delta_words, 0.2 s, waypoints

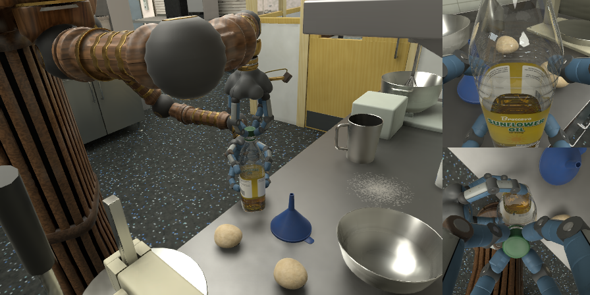R 53 388 819, 0 100 0, -65 0 -76, 30, tips 0 -25 177, 25 -1 176, 0 25 176, -25 0 176. L 51 562 822, 10 26 -96, -68 -68 -26, 104, tips 0 63 178, 61 -3 178, 3 -60 178, -60 3 178. Camera 672, -4 48 88, 100 8 0

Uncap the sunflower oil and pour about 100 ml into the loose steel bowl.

R left 1 up 3 away 1 tipaway 0 close 14t500514492i478500487m501479488r520499488 L up 1 away 1 tipaway 0 close 15t501481496i473517492m482527492r526483492
